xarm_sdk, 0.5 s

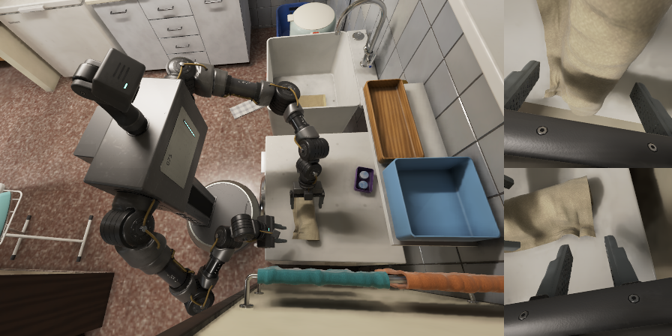R 472 -171 96, 64 10 -76, 15 -99 0, 38. L 555 -31 46, 7 -46 -88, 99 17 -1, 105. Base. Camera 486 -294 1042, -18 37 -91, 98 17 -12
right.set_servo_cartesian([472.4, -171.3, 96.2, -180.0, -40.2, 8.5])
right.set_gripper_position(296)
left.set_servo_cartesian([554.8, -31.4, 46.3, -179.7, 28.0, 99.8])
left.set_gripper_position(813)
base.move(0.0, 0.0, 0.0)

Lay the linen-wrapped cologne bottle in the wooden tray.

right.set_servo_cartesian([472.4, -171.3, 96.3, -180.0, -40.3, 8.5])
left.set_servo_cartesian([556.1, -38.2, 24.9, -179.8, 28.1, 99.7])
base.move(0.1, 0.0, 0.0)
